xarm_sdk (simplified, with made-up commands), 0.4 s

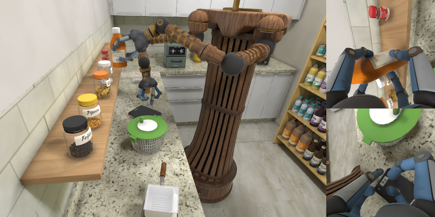R 552 -288 1096, 25 44 -86, -13 -87 -48, 15, tips 0 0 179, 34 0 132, 0 34 133, -34 0 132. L 704 -392 1454, 48 -70 -52, -80 -10 -59, 73, tips 0 47 178, 42 1 178, -2 -46 178, -41 0 178. Camera 1444 463 1738, -70 -51 -51, -60 80 3
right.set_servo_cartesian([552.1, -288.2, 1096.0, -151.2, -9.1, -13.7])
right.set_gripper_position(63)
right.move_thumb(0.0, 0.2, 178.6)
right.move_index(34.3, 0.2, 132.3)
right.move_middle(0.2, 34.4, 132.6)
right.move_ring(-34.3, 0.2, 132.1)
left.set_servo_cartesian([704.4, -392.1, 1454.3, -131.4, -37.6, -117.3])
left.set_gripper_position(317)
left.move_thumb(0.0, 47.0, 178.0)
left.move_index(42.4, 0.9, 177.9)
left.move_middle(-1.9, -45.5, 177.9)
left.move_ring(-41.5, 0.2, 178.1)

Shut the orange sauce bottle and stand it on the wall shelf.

right.set_servo_cartesian([551.7, -287.4, 1096.4, -151.2, -9.1, -13.6])
right.move_thumb(0.0, 0.2, 178.2)
right.move_index(34.4, 0.2, 132.2)
right.move_middle(0.2, 34.5, 132.5)
right.move_ring(-34.2, 0.1, 132.0)
left.set_servo_cartesian([739.7, -443.0, 1439.4, -131.5, -37.5, -116.8])
left.set_gripper_position(254)
left.move_thumb(-2.0, 28.0, 171.0)
left.move_index(16.3, -6.0, 166.9)
left.move_middle(6.5, -19.4, 167.7)
left.move_ring(-13.5, 5.2, 165.1)
